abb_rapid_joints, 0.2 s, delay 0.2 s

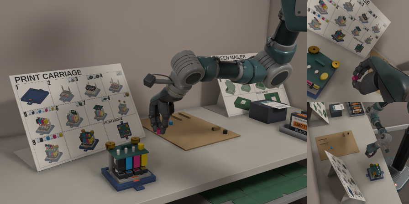R joints 16 33 -54 117 -5 -98 88, 423 -121 122, 0 -1 -100, 83 -56 0, 9, tips 15 34 124, 24 59 126, 6 57 125, -10 42 57, -22 42 52. Torso joints 911. Base. Camera 53 692 445, 42 -87 -26, -90 -44 1
MoveAbsJ [16.1,33.4,-53.9,116.8,-5.0,-98.0,88.0], vmax, fine, tool0;
g_MoveTo 9.1;
Set_thumb [15.2,33.9,123.9];
Set_index [23.7,59.4,125.6];
Set_middle [5.7,56.7,125.1];
Set_ring [-9.7,41.9,56.7];
Set_little [-21.9,41.6,51.5];
Set_torso [911.2];
Set_base [0.0,0.0,0.0];

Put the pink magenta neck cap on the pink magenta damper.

MoveAbsJ [22.7,19.4,-58.1,108.6,-8.3,-104.6,87.2], vmax, fine, tool0;
g_MoveTo 0.0;
Set_thumb [16.0,41.4,121.7];
Set_index [22.9,55.0,124.3];
Set_middle [6.0,52.9,123.7];
Set_ring [-9.7,41.7,56.8];
Set_little [-21.4,41.2,51.8];
